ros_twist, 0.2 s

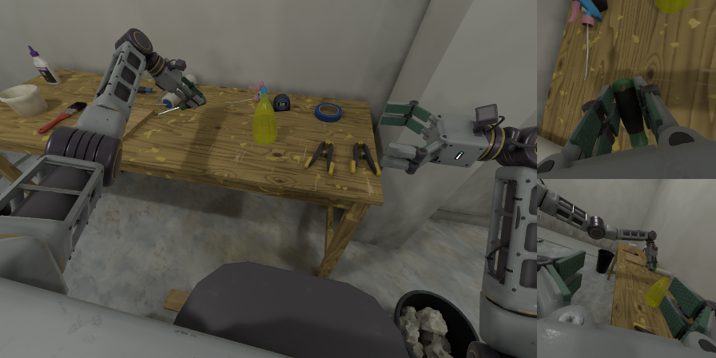R 498 -124 1049, 8 99 -7, 99 -7 7, 112. L 802 447 893, 36 -44 -82, -89 -43 -17, 31. Camera 103 18 1311, 65 14 -75, 21 -98 0

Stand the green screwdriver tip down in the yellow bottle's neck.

right_twist: {linear: {x: 0.000, y: 0.000, z: 0.000}, angular: {x: 0.00, y: 0.00, z: 0.00}}
right_gripper: {position: 0.112}
left_twist: {linear: {x: -0.012, y: -0.079, z: 0.192}, angular: {x: -0.68, y: -0.14, z: -0.16}}
left_gripper: {position: 0.000}
